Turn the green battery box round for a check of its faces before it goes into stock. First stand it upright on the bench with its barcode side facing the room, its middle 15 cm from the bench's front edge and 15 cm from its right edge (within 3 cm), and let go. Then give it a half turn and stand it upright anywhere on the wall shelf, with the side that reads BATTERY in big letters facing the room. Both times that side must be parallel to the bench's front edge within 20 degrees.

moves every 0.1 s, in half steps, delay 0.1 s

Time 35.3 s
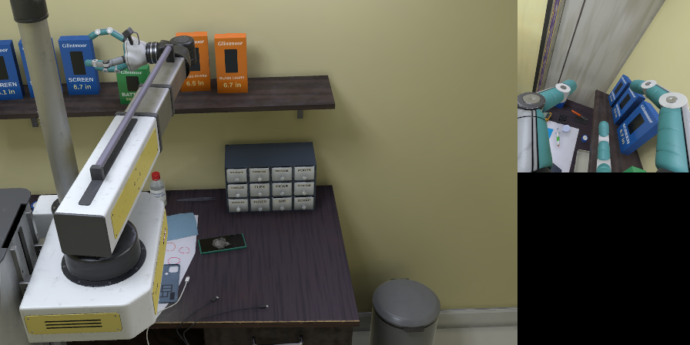C534 R381689681400504503503503600088t500447646i545526647m456526647e440687655

done
